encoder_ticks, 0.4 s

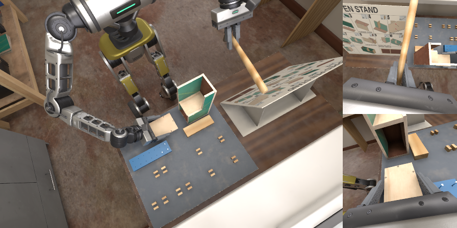R joints 30 43 -44 91 -80 59 -68, 449 -107 35, 8 82 -57, 99 -10 0, 86. L joints 102 61 -74 122 -94 94 44, 431 226 318, 46 -4 -88, -26 -96 -9, 13. Torso joints 389. Base. Camera 686 -160 806, -32 15 -94, 56 83 -6
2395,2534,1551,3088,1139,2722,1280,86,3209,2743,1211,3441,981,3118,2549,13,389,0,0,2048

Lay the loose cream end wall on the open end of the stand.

2467,2592,1580,3191,1161,2773,1409,76,3209,2743,1211,3441,982,3119,2549,0,389,0,0,2048
